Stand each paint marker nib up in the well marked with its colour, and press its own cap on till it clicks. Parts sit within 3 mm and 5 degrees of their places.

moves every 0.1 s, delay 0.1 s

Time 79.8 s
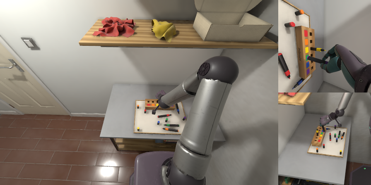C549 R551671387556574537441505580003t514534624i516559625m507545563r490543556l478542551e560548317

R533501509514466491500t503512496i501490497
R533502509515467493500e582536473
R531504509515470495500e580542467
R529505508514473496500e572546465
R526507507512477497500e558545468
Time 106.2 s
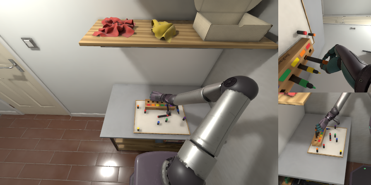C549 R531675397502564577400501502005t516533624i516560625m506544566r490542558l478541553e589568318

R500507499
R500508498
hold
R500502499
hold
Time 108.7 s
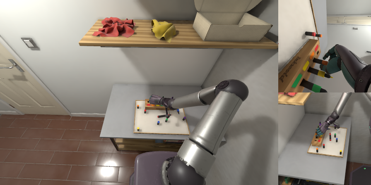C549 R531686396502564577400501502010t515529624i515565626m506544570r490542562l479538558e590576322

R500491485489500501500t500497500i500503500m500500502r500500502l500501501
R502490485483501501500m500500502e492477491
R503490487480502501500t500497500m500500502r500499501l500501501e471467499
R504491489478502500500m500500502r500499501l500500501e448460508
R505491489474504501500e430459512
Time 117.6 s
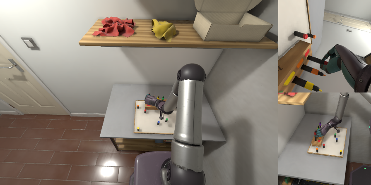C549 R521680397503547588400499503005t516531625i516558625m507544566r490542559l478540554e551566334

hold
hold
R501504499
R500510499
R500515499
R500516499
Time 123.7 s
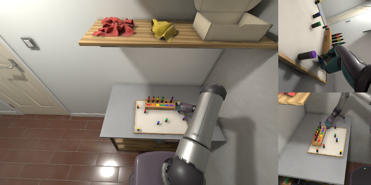C549 R587702383486583555403478508004t515533624i516560626m506544568r490540560l479540555e583589332

R495478502484532503500r500501499
R495478502484534505500t501506498i501494498
R495478502485535507500i500494498
R495479503485535508500t501505499m500500499l500500499
R495479503486534510500t501506498
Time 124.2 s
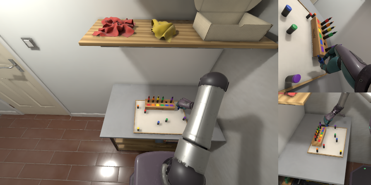C549 R586693384503593537420480557004t515533624i516560625m506544567r490541559l479540554e574572330

R494479504488534511500t501506499
R494480504490535512500i501495499
R493480504491535514500
R493481504492534515500i501494498
R493481503494534516500t500507498i501492498l500501500
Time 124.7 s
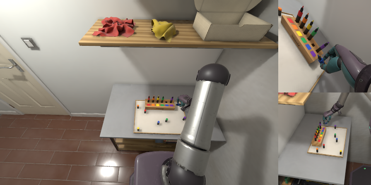C549 R583685385500599517465484593004t515533624i516560626m506544566r490542559l478540553e565560326

R493482503496534516500t500509497i501491497m500501498r499501498l500501499
R492483503498535516500t500510497i501491497l500501498
R490484503500534517500t501511497i501489497m500501498
R490485503502534517500i502489496m500500498r500501499
R489485503504534516500r500501499
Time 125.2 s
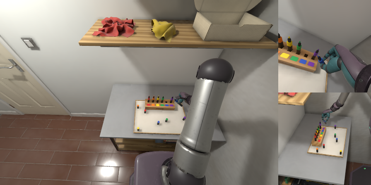C549 R579677387482597515522489597004t514533624i516559626m506545564r490542557l478541552e560552321

R488486503505535516500
R487487503507535515500
R486488503509535514500
R485490503511534512500
R484491503512535511500
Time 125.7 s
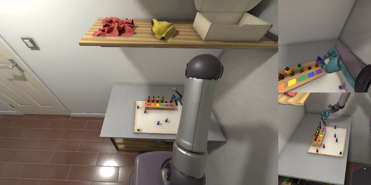C549 R573671390472589537571493570004t514533624i516559625m506545563r490543556l478541551e548548320

R482493504514535510500
R481495504515535509500e430516505
R481498504515534507500e425523504
R481500505515533504500t502512496i501490497e419532500
R482504506516532502500e428537499
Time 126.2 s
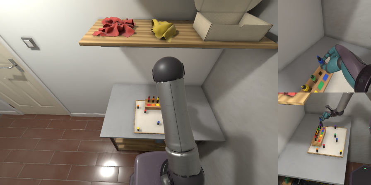C549 R566667393486574566597497523004t514533624i516559625m506545563r490543556l478541551e521553322

R483509505516531501500e445538501
R488512503513526500500e466532505
R493514500509519500500
R498511499505512500500
R500508499
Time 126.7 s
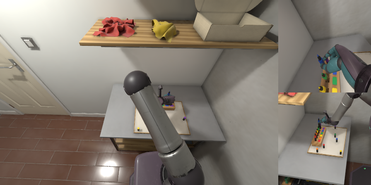C549 R561671395517558580598499480003t515534624i516560626m506545563r490543556l478541551e499567323

Rt502510497i502488496
R501501499
hold
hold
hold
hold
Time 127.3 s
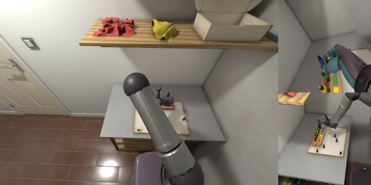C549 R560673395521557580597500475003t515534624i516560626m506545563r490543556l478541551e498570324

R502499499
hold
hold
R502499499
hold
hold
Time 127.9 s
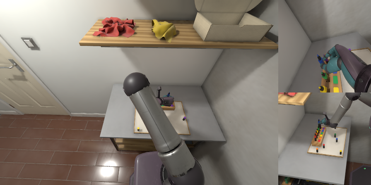C549 R561673395521557580597500475003t515534624i516560626m506545563r490543556l478541551e498570324

R501500499500505499500
R501501499499509499500
R501503498499509499500
R501505498499505500500
R501505498
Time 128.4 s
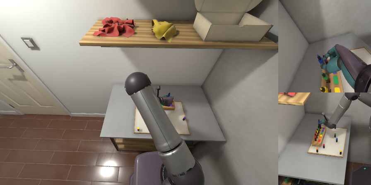C549 R561674395528557577594498467003t515534624i516560626m506545563r490543556l478541551e500570326

R500505499
R501505499
R501506499
R501507499
R501508499
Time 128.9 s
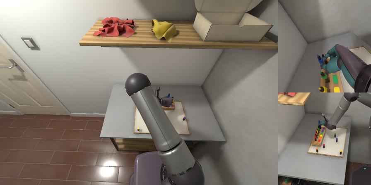C549 R561676395529557577594498466003t515534624i516560626m506545563r490543556l478541551e500572327

hold
hold
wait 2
R500498499
R501496499
R501492499
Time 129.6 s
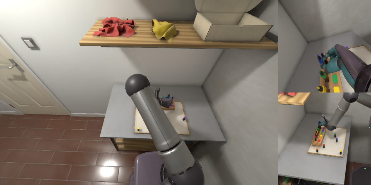C549 R561678395529558577594498466003t515534624i516560626m506545563r490543556l478541551e499574328

R501491499
R501493499
R501496499t501509497
hold
hold
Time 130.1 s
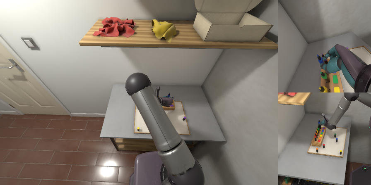C549 R561675395528558577594498466003t515534624i516560626m506545563r490543556l478541551e500572327

hold
R500498499497499503500
R500498498494498507500
R500497498493498509500
R500497498493498509500
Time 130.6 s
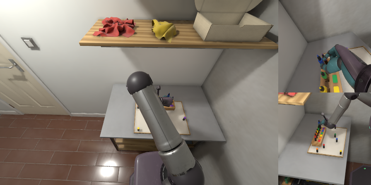C549 R561675395526561575594500467003t515534624i516559625m506545563r490543556l478541551e502569326

R500498499495498507500
hold
R501501499
R500504499
R501505499
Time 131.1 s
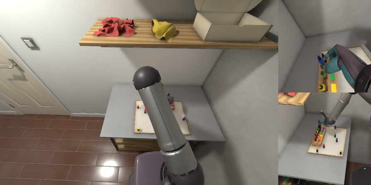C549 R560675395518568571595507469003t515534624i516559625m506545563r490543556l478541551e508563326

R501506499e496508503
R501508499e495509503
R500510499499500500500t498510497
hold
R501503499t500504499i500498499
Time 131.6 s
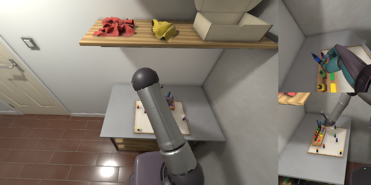C549 R560678395518568571595507469000t516540622i517552623m506545563r490543556l478541551e506566327

Rt500497502i499505502m500499511r500497510l501498508
Rt500497501i499504501r500497509
Rt500502500i500498500m500500506r500499505l501499504
Rt500499500i500501500m500500503r500500502l500500502
Rt500504499i500497499m499500500r501500500l501500500
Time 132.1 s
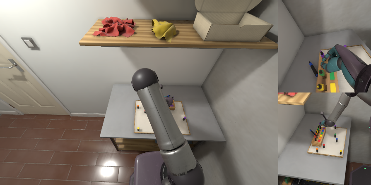C549 R560679395519568571595506469000t515538623i516555624m506543573r490540565l479539558e506567327

Rt499497501i499504501m500500502r500500502l500500502
Rt500501500i500499500m500501500r500500501l500499500
Rt501505499i501495499m500500497r500500498l500500498
Rt501509497i501492497r500500497
R501497499i501493498m500500497r500500497l501501497
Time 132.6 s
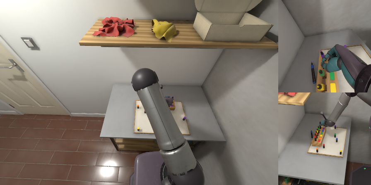C549 R560679395519568571595506469000t515540623i517553624m506544573r490540565l479539559e506567327

R501495499t499496502i499505502m500500502r500500502l500500502
Rm500499503r500500502l500500502
Rt500496501r500500502
Rm500500502r500500501l500500501
R501499499t500494500i499506500
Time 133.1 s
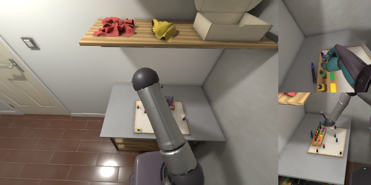C549 R560678395519568571595506469000t515537625i516557626m506543573r490540565l479539559e507566327

R501496499t500489500i499511500
R501491499499499500500
R501485500496495499500
R502479501492489498500
R504475505487481497500
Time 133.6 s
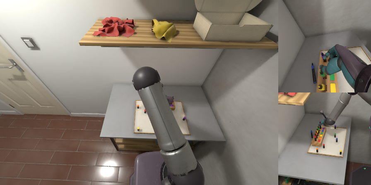C549 R560675395517569570596505471014t515527624i515567626m506543575r490540566l478539559e508563325

R505475510483474497500
R506480516482469497500
R506488522483466498500
R506497525484465499500
R507504526486465499500
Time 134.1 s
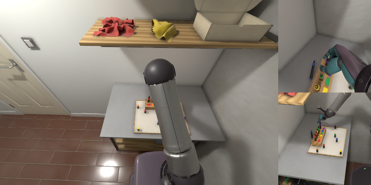C549 R561667400496584554600498510014t515526624i515568626m506543575r490540566l478539559e518553321

R506510525488464500500
R506515523489463501500
R505518520491463502500
R505518519493464502500
R504518518496463502500
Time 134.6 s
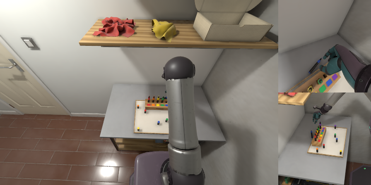C549 R562672410474593526579505561014t515526624i515568626m506543575r490540566l479539559e538554326

R503519517498463503500
R503521515500462504500
R504522514502462505500
R503524512504462505500e561554502
R503524510505463505500e549558503
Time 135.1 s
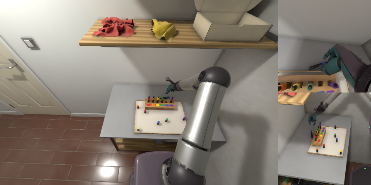C549 R562682416462592502532511594014t515526624i515568626m506543575r490540566l479539559e573568328

R501525508506464506500e537562505
R501525506507466506500e527563506
R500523503506473506500
R500518501505482504500
R500513500503491502500
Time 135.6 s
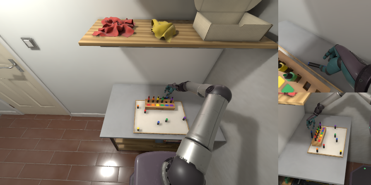C549 R563693420458590488478503597014t515526624i515568626m506543575r490540566l479539559e588593330

R500508499
hold
hold
hold
hold
hold
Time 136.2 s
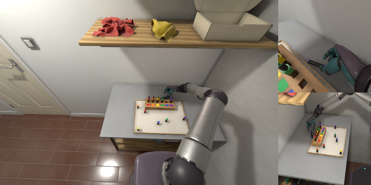C549 R563697420457589486470500595014t515526624i515568626m506543575r490540566l479539559e590599331

R498499499
R497499499
hold
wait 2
R500510499
R501520498500499501500
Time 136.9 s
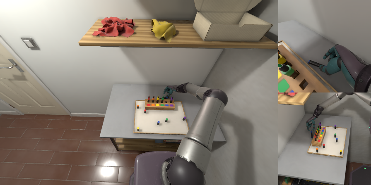C549 R563697420457589486470500595014t515526624i515568626m506543575r490540566l479539559e589599331

R500526497
R500523498
R499517499
R500512499
R500508499
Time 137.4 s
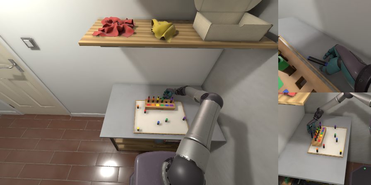C549 R563706419456589486469500595014t515526624i515568626m506543575r490540566l478539559e589607332

R500505499
hold
hold
R499501499t500501500i500498499
Rt500505499i501494499m500500499
Rt500510498i501490498m500500497r500500497l500500498
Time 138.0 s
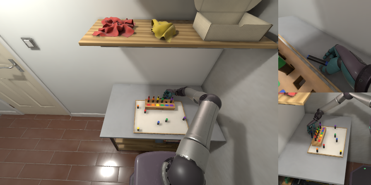C549 R563708420456589486469500595014t516526624i515567626m506543575r490540566l478539559e589609332

Rt500512497i501489497l501500497
Rt500510498m500500497r500500497
R499499499i501494498m500500497r500500497l501501498
R499496499m500500497r500500497l501500498
R499492499500500499500t500508498i501493498m500500497r500500497l500500498
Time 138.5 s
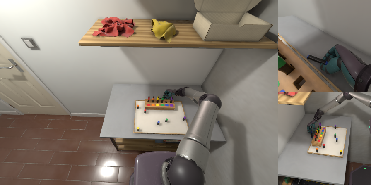C549 R563708419456589486469500595004t516532623i516559624m506544570r490540562l479540556e589609332

R499485499501501494500t500504499i500496499m500500497r500500497l500500498
R498479498503502487500t500501500i500499500m500500497r500501498l500501498
R496474497505503477500m500501498
R494472495508503469500t500502500i500498500r499502500
R493471494511502465500t500504499i500496499
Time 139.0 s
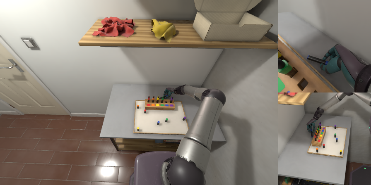C549 R563702419469594489471501596005t516532624i516560624m506544566r491541558l479540553e587597332

R494472492514499464500t500505499i500495499m500500499r499501499
R495472490516497465500t500506498i501494498m500500498r500501498l500501499
R495473489518494465500t500507498i501493498
R495475487519491467500t501508497i501492497r500501498l500501499
R495477486520487469500m500500499
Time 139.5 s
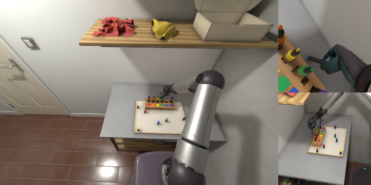C549 R562690417522597511470496595005t515533624i516559625m507545564r490543557l478541552e569571331

R497478484520484471500t501509497i501491497l500500499e492488496
R497479483520480473500t501509498
R498481481519477476500
R499482480518473479500
R500483478516470483500
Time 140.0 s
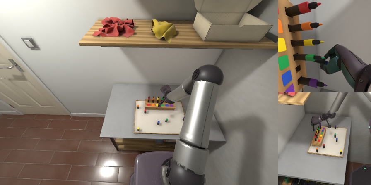C549 R562679412552570549442487580004t516533624i516559624m507545563r490543556l478542551e565564329

R501484477514467485500
R502487475510465488500
R502490474506463490500
R503498474501463492500
R504505476498465492500
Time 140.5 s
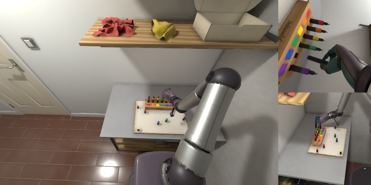C549 R561671403531547583408491539004t516533624i516559624m507545563r490543556l478542551e577563323

R505512482496473494500
R505514490496481496500
R503512496497490498500
R501508499t501507498i501493498
R500504499t500504499i500496499
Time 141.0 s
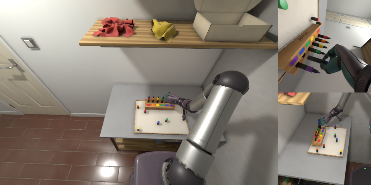C549 R561675396501549587400499502004t516533624i516559624m507545563r490543556l478542551e581565321

Rt500503500i500497500m500500501r500500501l501500501
Rm500500502r500499502l501499502
Rt500504499m500500503r500499502
Rt500505499i501494499r500499502l500499502
hold
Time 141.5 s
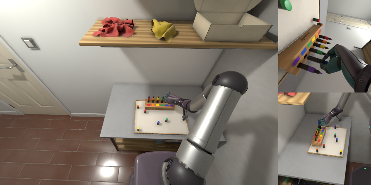C549 R561677396501549587400500501005t516532624i516560625m507544565r490542558l479541552e581566322

hold
R500501499498500500500
R500502498497501500500
R500503498
R500504498
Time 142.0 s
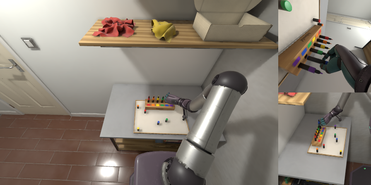C549 R561677396501551586400500501005t516532624i516560626m507545566r490542559l478540554e581566322

R500506499
R500506499
R500507499
R500507499
R500506499
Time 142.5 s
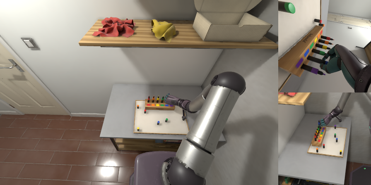C549 R561680396501552586400500502005t516532624i516560626m507545566r490542559l478540554e582568323

hold
hold
hold
R500504499
R500509499
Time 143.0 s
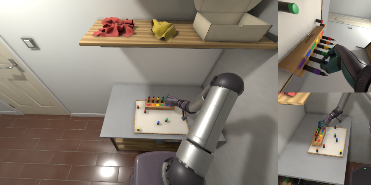C549 R561682396501552586400500502005t516532624i516560626m507545566r490542559l478540554e582569324

R500514499
R500516500
R500514499
R499510499t501504499i501496499
R500505499t500501500i500499500
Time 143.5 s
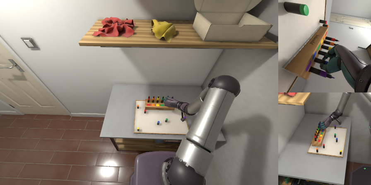C549 R561688396501552586400500502005t516532624i516560626m507545566r490542559l478540554e583574326

Rt500499500i500501500
R500500499t499497500i499503500
Rt500496500i500504500
hold
Rt500499500i500503500m500499503r500500502l500500502
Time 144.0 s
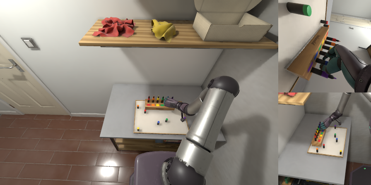C549 R561689396501552586400500502010t516529625i516563626m507545566r490542559l478540554e584575327

Rm500498504r500499505l501499504
R500499497t499501500m500499504
R499496490m500499503r500499503l501499503
R499493481i499499500m500500502r500500502l500500502
R499488471m500500502r500500502
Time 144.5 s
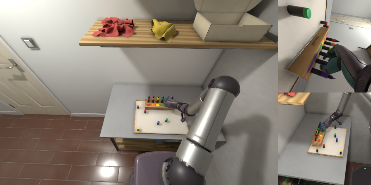C549 R561688394501552586400500502010t515529625i516566626m507543571r490540564l479539558e584575326

R499486465m500500502l500500501
R499488469
R500492478m499501502
R500496489
hold
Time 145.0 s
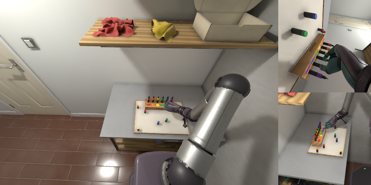C549 R561684382502552586400500502010t515529625i515565626m506543574r490540566l479539559e585568322

hold
R500499499
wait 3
Rt500499500i500502500
Rt500490501i500512501m500501511
Rt500476502i503526502m499513534
Rt500466499i507534499m498543547
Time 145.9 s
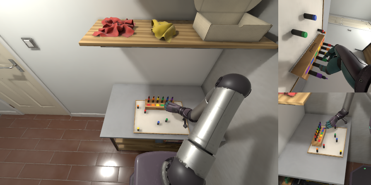C549 R561683382501552586400500502020t515523625i515572627m506543582r490540566l479539559e585568321

Rt500469497i505527496m499557536
Ri506515497m502543515
Rm502524501
hold
Rm500505500
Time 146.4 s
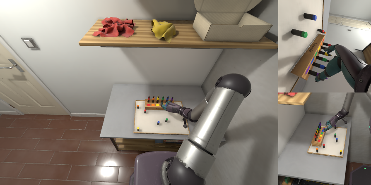C549 R561684382501552586400500502096t515488623i523605624m506603625r490540566l479539559e585568321

Rm500502500
R498498499498500501500t500515501i500485501m500488500
R494494499493500504500t500517502i500483502m500488500
R486492499486500507500t500514501i500486501m500488500
R475493499478500510500t500511500i500488500m500488500
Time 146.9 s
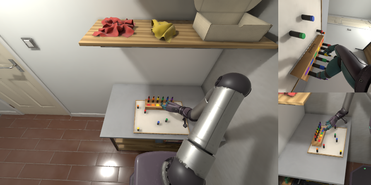C549 R559683381500556583400497502076t515502625i524591626m506595625r490540566l479539559e584567321

R465495499472502511500t500511500i500490500m500488500
R458497500469504510500t500512500i500489500m500488500
R455498500468507508500t500510500i500488500m500488500
R453499500468509506500t500509500i500489500m500488500
R452500500469512505500t500509500m500493500
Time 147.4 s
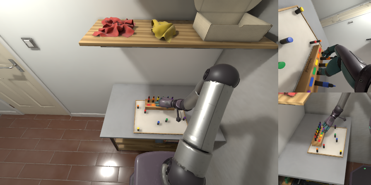C549 R543682380493586551402485512042t515518625i524573626m506576625r490540566l479539559e570559323

R452501500470515503500t500503500m500495500
R452503499472518501500m500499500
R454504499474520499500t500504499i500497499m500496499r500500499
R458506499479519499500t500503500i500500499m500498500r500500501
R466509498485516499500t500502500e473503505
